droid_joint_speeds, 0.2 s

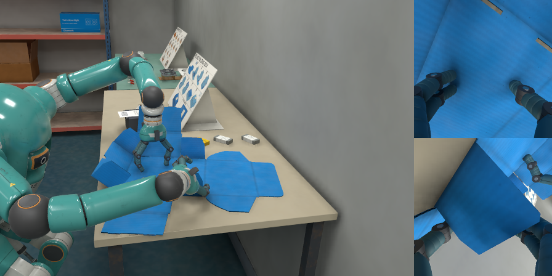R joints 94 66 -50 77 -40 50 63, 673 -103 61, 23 91 -34, -69 40 61, 73, tips 0 -46 146, 12 44 146, -12 44 146. L joints 142 51 -96 96 -69 78 101, 520 43 19, 0 -1 -100, 87 50 -1, 73, tips 0 46 145, 12 -45 146, -12 -45 146. Torso joints 277. Base. Camera 725 -1102 591, -2 93 -38, 100 4 3

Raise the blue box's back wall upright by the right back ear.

[-0.09, 0.17, 0.11, 0.31, 0.09, -0.02, -0.02, 0.43, 0.000, 0.000, 0.000, 0.000, 0.000, 0.000, 0.000, 0.000, 0.000, 0.00, 0.00, 0.00, 0.00, 0.00, 0.00, 0.00, 0.41, 0.000, 0.000, 0.000, 0.000, 0.000, 0.000, 0.000, 0.005, 0.004, 0.000, 0.000, 0.000, 0.00]
